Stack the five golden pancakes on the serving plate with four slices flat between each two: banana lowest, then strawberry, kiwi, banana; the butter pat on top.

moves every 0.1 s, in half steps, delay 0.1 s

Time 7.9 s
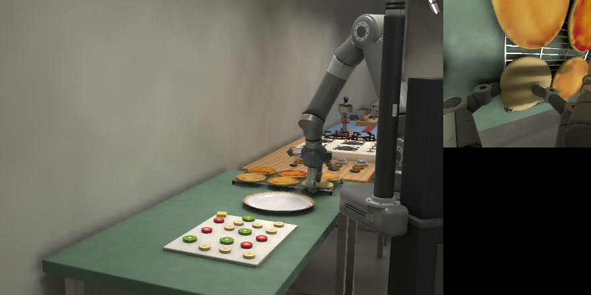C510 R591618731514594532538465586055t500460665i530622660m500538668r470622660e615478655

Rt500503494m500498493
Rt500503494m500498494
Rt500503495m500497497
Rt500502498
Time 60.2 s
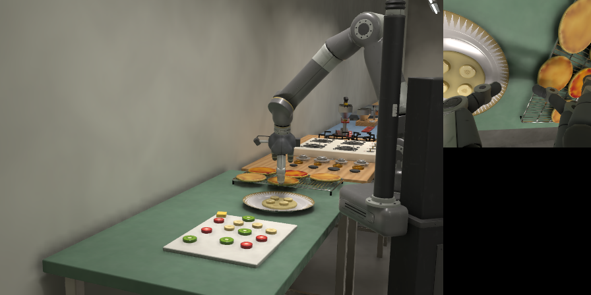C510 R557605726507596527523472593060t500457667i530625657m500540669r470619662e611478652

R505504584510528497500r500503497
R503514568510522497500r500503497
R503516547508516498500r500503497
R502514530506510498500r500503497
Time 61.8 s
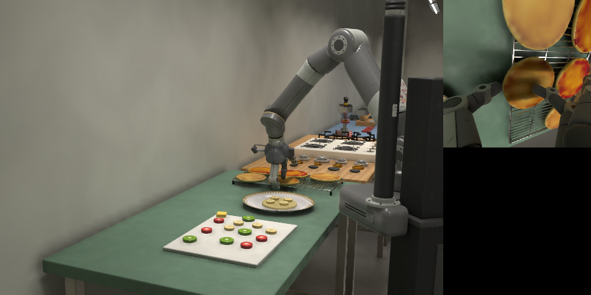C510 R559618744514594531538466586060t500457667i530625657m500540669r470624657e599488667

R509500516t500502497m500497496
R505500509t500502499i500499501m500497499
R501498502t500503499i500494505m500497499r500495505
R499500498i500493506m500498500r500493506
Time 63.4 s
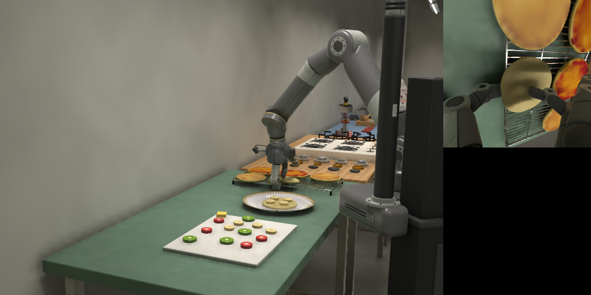C510 R559618746514594531538466586043t500464659i530621660m500530659r470620661e599489667

R500494500m500497501
R500494500t500507499i500503497m500496500
R501494502m500496500
R501496502t500505500m500495500
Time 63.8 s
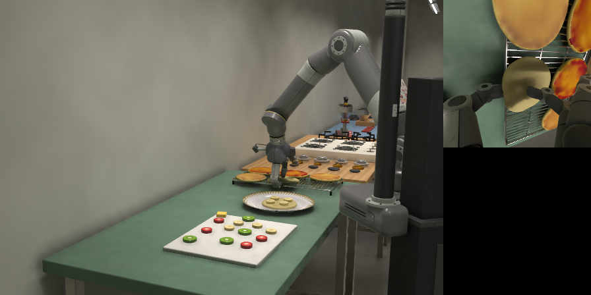C510 R559617746514594531538466586032t500470658i530621660m500526660r470621660e600488667

R503498503t500504500m500495500
R503498503t500507500m500495500
R501498504t500503500m500495500
R501498504t500507499m500495500
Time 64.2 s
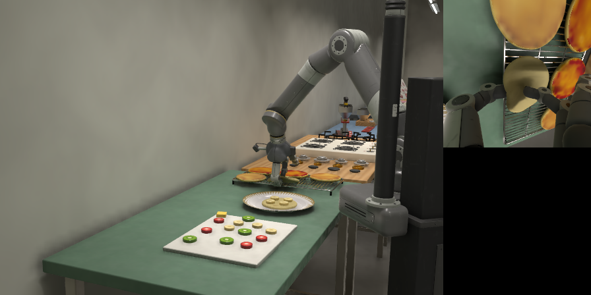C510 R559616746514594531538466586022t500475658i530621660m500520660r470621660e600488667

R503500503t500503499m500495500
R503500503t500504499m500497500
Rt500503500
R501500502t500504500m500497500
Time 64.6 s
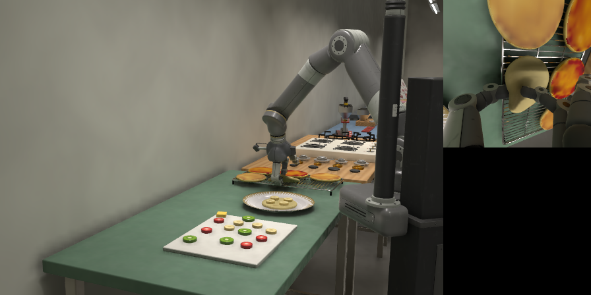C510 R560616747514594531538466586014t500479658i530621660m500516660r470621660e600488668

Rt500504500m500497500
Rt500505500
Rt500500499
Rt500501499i500501499m500497499r500501499
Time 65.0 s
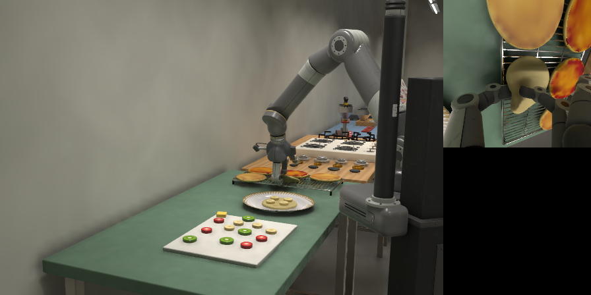C510 R560616747514594531538466586008t500482658i530620661m500513660r470621661e600488668

Rt500501499i500499501r500499501
Ri500498501r500497502
Ri500498501m500497499r500498502
Ri500498501r500498502
Rt500502499i500494504r500496503
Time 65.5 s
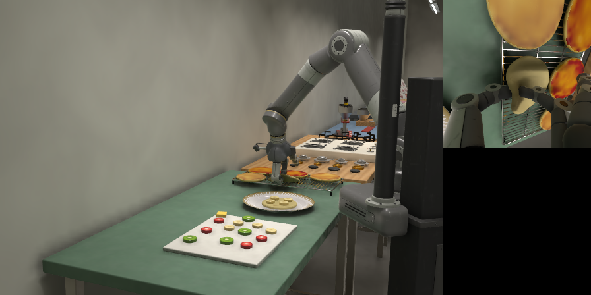C510 R560616747514594531538466586006t500482658i530617663m500511659r470619662e600488668

Ri500494505r500498501
R501494502i500495504m500498499
R504486505i500497502
R505478509i500499500r500505496
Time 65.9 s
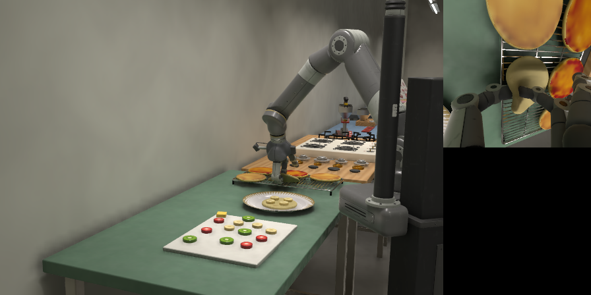C510 R560615748514594531538466586004t500483657i530611668m500511659r470611668e601488667

R505474511i500499500
R506468515
R509460518
R511452524
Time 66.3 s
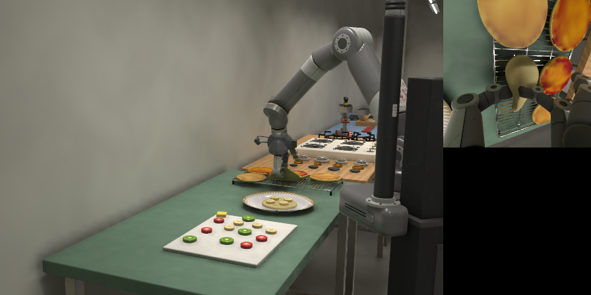C510 R562608751514594532538466586004t500483657i530610668m500511659r470612667e604486666

R513444532
R515438531
R515434529
R512434526
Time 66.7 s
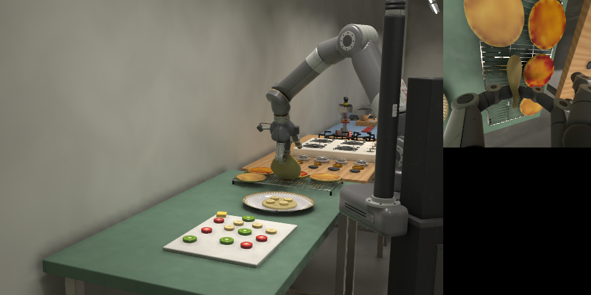C510 R565594758514594531538466586004t500483657i530610668m500511659r470612667e608484665

R510434522
R509444518
R506462513
R502480506
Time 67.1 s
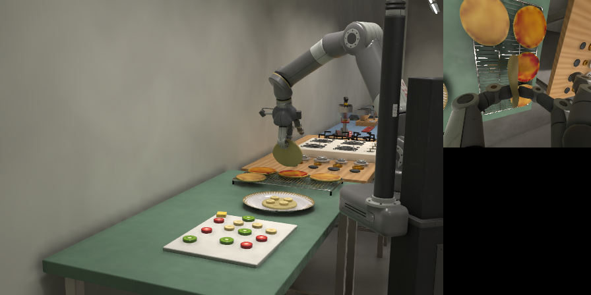C510 R566582762514594531538466586004t500483657i530610668m500511659r470612667e610483664

R501492502
hold
hold
R500500500
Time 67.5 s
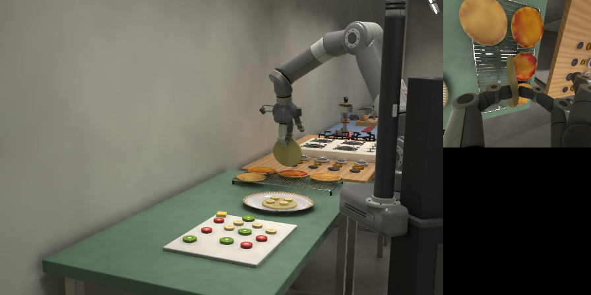C510 R566581762514594531538466586004t500483657i530610668m500511659r470612667e610483664

hold
hold
hold
hold
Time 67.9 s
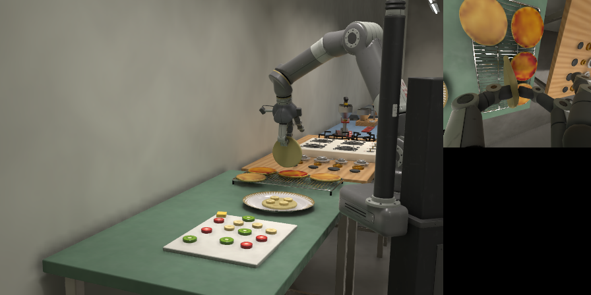C510 R566581762514594531538466586004t500483657i530610668m500511659r470612667e610483664

hold
hold
R498500494
R498500484
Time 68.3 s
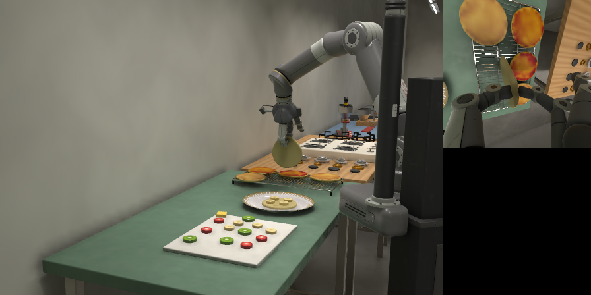C510 R566581761514594531538466586004t500483657i530610668m500511659r470612667e610483664

R497502468
R495502454
R493504438
R491504424
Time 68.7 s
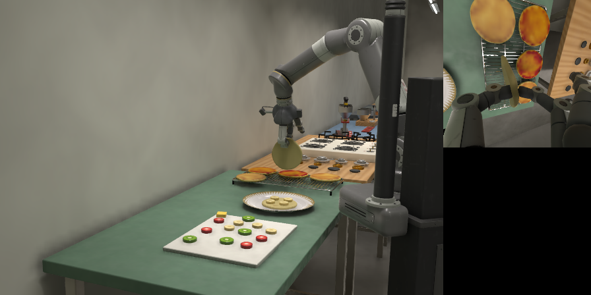C510 R565582752514594532538466586004t500483657i530610668m500511659r470612667e612480658

R489506410i500501500
R488506401498502501500
R488506399
R486508400
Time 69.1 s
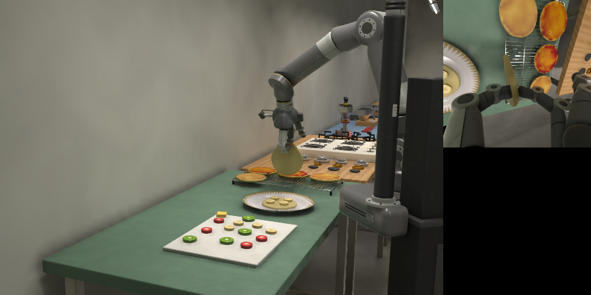C510 R563584730513594532539466586004t500483657i530611667m500511659r470612667e617475646

R486510400
R486510406r500505496
R486516421t500501500
R483524434i500500499
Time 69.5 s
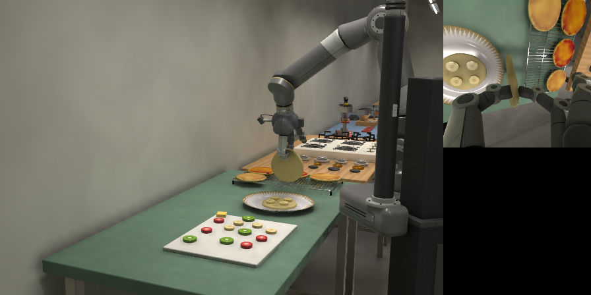C510 R560587708513594532539466586004t500483657i530611668m500511659r470613667e621473638

R480532443i500501499
R479538450r500505496
R480540454i500502499
R480538458i500502499m500499500r500505496
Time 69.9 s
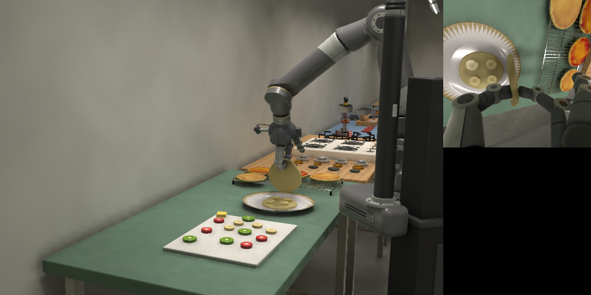C510 R555595697514594531539466586004t500484657i530613666m500511659r470614666e618473638

R480534460i500502499r500505496
R482534459i500502499r500505496
R483534461500500500500i500502498r500505496
R483534461i500502498r500505496
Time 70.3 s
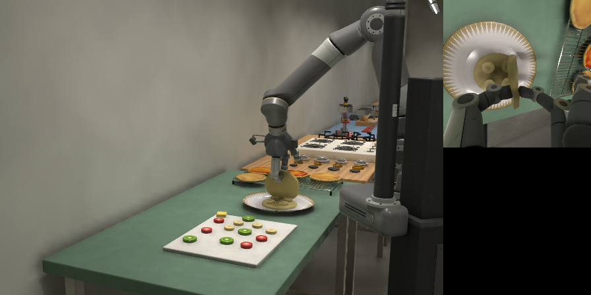C510 R551603688514594531538466586004t500484657i530615665m500511660r470617664e613475639

R483536461i500503498m500499500r500505496
R483536463i500504497
R481536464t500500501r500503498
R484534467i500503497
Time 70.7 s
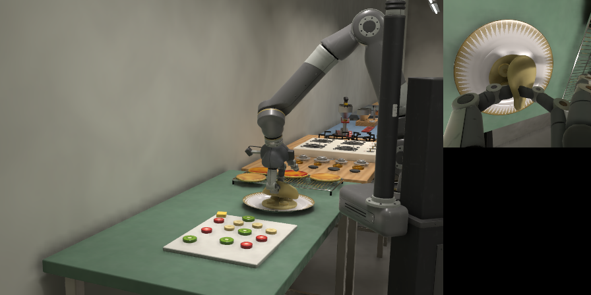C510 R548610680514594531538466586004t500483657i530617663m500511660r470621661e607477640

R488528472r500502498
R490522480t500501500i500505496
R492512486t500498500i500505496m500503500r500503497
R495504489t500492500i500505496m500510500r500505496
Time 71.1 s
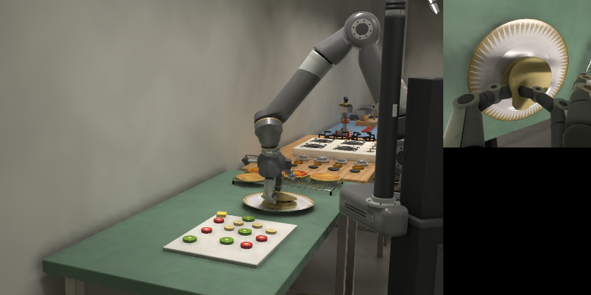C510 R545615675514594531538466586005t500483658i530620662m500512660r470620661e602478641

R498498492t500489501i500505495m500514500
R498496492t500490501m500512500
R498496492t500494500i500504496
R495496491i500503497
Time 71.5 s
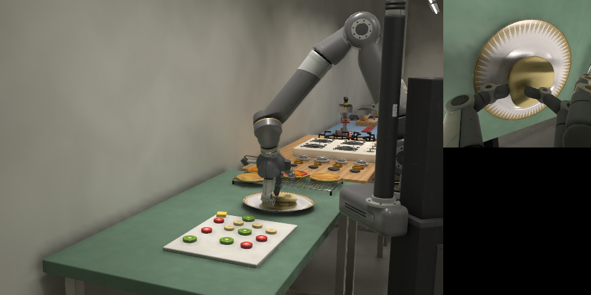C510 R545615674514594531538466586030t500472659i530620661m500525660r470624657e602478640

R495492491t500499499i500503497
R495488491
R494478485i500503497
R493472481i500503497
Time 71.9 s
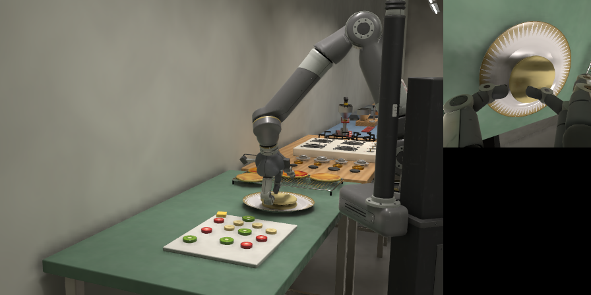C510 R544612671514594531539466586031t500472658i530619662m500526660r470625657e604478639

R494476485i500503497
R495484491i500506494
hold
R499498498
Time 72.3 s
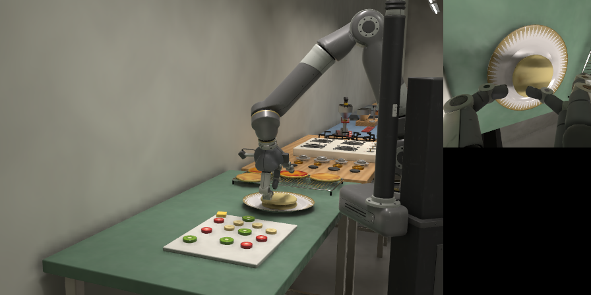C510 R543608668514594531538466586032t500471658i530619662m500526660r470625657e606477637

hold
hold
R500488500498496501500t500497500m500503499
R496478495496492501500
R484472480494486502500m500502500
